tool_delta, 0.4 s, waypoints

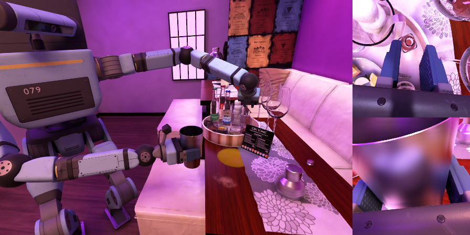R 41 341 549, 98 0 22, 22 0 -98, 75. L 363 288 863, 31 76 57, 88 0 -48, 27. Camera 1207, -2 37 93, 100 6 0

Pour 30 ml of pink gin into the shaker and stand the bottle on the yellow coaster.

R500499500500500500490 L473501543500500500500
